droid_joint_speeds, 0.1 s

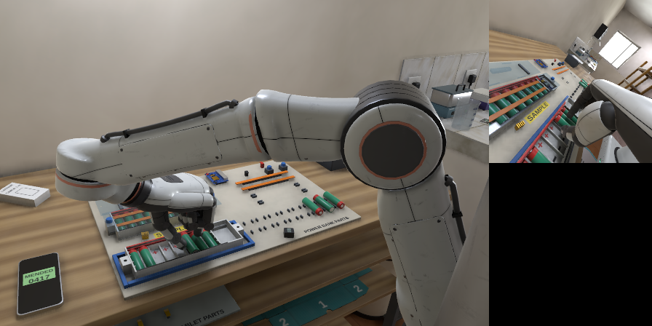R joints -61 18 94 -82 121 86, 432 321 869, 11 -19 -98, 46 -86 22, 9, tips 21 46 177, 22 89 178, 9 63 90, -14 59 80, -31 59 73. Torso joints 294. Base. Camera -213 385 1360, 86 -23 -45, -24 -97 4

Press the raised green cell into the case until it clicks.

[0.07, -0.84, 0.82, 0.57, -1.55, -0.15, 0.94, 0.000, 0.000, 0.000, 0.001, -0.016, 0.005, 0.000, -0.010, 0.038, 0.000, -0.005, 0.030, -0.001, -0.002, 0.017, 0.000, 0.000, 0.000, 0.00]
